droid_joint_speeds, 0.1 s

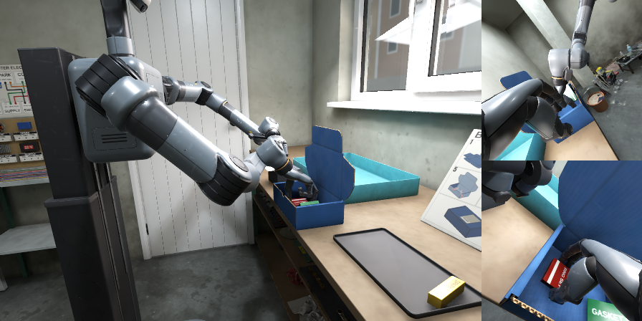R joints 44 18 -70 87 11 -75 78, 565 65 820, 0 -1 -100, 100 3 0, 54, tips 17 13 124, 27 85 125, 6 84 124, -13 40 64. L joints 63 77 -97 87 -5 55 61, 519 197 927, 0 -42 -91, -5 91 -42, 33, tips 16 -22 124, 26 -72 125, 6 -72 125, -13 -40 67. Torso joints 679. Base. Camera 273 -786 1192, 10 97 -23, 99 -12 -6

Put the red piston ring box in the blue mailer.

[0.09, 0.07, 0.17, 0.29, 0.16, -0.35, -0.16, 0.62, 0.002, 0.040, -0.005, -0.003, -0.033, -0.006, 0.000, -0.036, -0.002, 0.000, -0.001, -0.012, 0.00, 0.02, 0.00, 0.04, 0.00, -0.01, 0.00, 0.65, 0.000, 0.000, 0.000, 0.000, 0.000, 0.000, 0.000, 0.000, 0.000, 0.000, 0.000, 0.000, 0.000, 0.000, 0.000, 0.00]
